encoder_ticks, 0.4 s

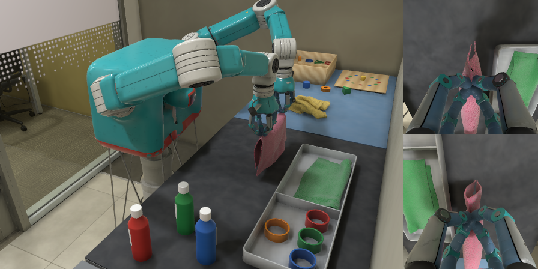R joints 115 39 -94 100 -70 73 131, 431 -56 963, 7 0 -100, -62 78 -4, 1, tips 0 -7 119, 10 0 119, 0 7 117, 1 0 117. L joints 113 50 -97 104 -70 73 109, 448 128 963, 5 0 -100, 78 62 4, 1, tips 0 11 120, 7 0 118, 0 -4 117, -6 0 117. Torso joints 371. Base. Camera 631 -990 1465, -35 81 -47, 92 39 -2
3357,2495,975,3190,1257,2876,3533,1,0,-7,119,10,0,119,0,7,117,1,0,117,3333,2622,950,3232,1254,2879,3294,1,0,11,120,7,0,118,0,-4,117,-6,0,117,371,0,0,2048

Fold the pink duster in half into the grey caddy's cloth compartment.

3306,2533,937,3144,1174,2844,3447,0,0,11,105,-18,0,96,0,-18,98,24,0,94,3302,2500,938,3079,1203,2838,3282,0,0,-10,105,-18,0,98,0,19,98,17,0,98,371,0,0,2048
